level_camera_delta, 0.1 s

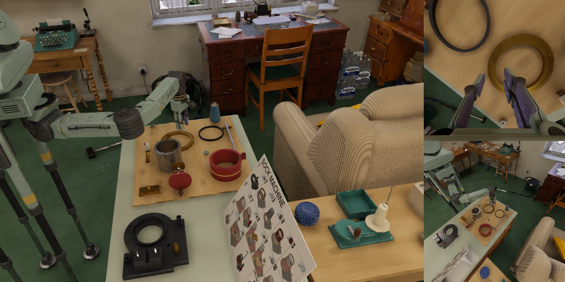R -184 864 1340, 1 100 2, -55 2 -83, 38. Base. Camera 942, -3 59 81, 100 5 0

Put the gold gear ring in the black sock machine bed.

R511515499498508501500 B500500500
